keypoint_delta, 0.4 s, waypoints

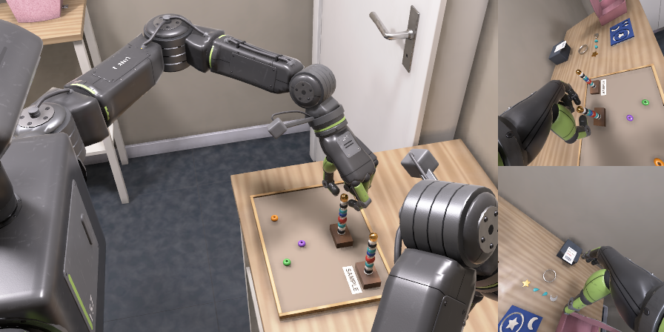R 248 547 339, 0 100 0, 99 0 17, 96, tips 15 -12 123, 21 106 124, 4 106 125, -13 107 122, -28 104 102. L 135 739 704, 0 100 1, -64 -1 77, 13, tips 17 -27 106, 17 -66 108, 6 -43 70, -10 -40 61, -22 -40 55. Base. Camera 853, -4 67 74, 100 5 0

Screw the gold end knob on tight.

R501501499500500501500500501 L500501500493500482506500517t500499500i500499500m500500503r500500503l500501505
